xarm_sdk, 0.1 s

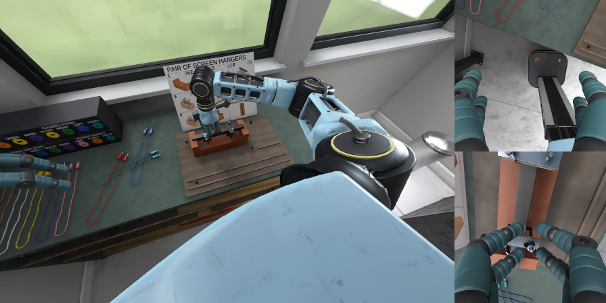R 471 -220 138, 0 0 -100, -99 13 0, 14, tips 18 -15 131, 19 15 131, -19 15 131, -19 -15 131. L 361 199 379, 0 0 -100, 0 -100 0, 112, tips 19 66 131, 19 -66 131, -19 -66 131, -19 66 131. Base. Head -36 58. Camera 109 -41 629, 42 -31 -85, -59 -81 0
right.set_servo_cartesian([471.1, -219.9, 138.4, 179.9, 0.0, -97.4])
right.set_gripper_position(107)
right.move_thumb(18.4, -15.2, 131.5)
right.move_index(18.6, 15.1, 131.3)
right.move_middle(-18.6, 14.9, 131.1)
right.move_ring(-18.6, -14.7, 130.8)
left.set_servo_cartesian([360.6, 199.0, 379.4, 180.0, 0.1, 0.0])
left.set_gripper_position(850)
left.move_thumb(18.5, 66.1, 131.0)
left.move_index(18.6, -66.1, 131.1)
left.move_middle(-18.6, -66.1, 131.1)
left.move_ring(-18.6, 66.1, 131.0)
base.move(0.0, 0.0, 0.0)
head.move(-36.2, 58.4)

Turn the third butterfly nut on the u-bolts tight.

right.set_servo_cartesian([474.8, -220.5, 132.6, 180.3, -0.3, -85.5])
right.set_gripper_position(106)
right.move_thumb(18.4, -14.3, 131.5)
right.move_index(18.6, 15.4, 131.2)
right.move_middle(-18.6, 14.2, 131.0)
right.move_ring(-18.6, -14.5, 130.7)
left.set_servo_cartesian([360.6, 199.2, 379.3, 180.0, 0.1, 0.0])
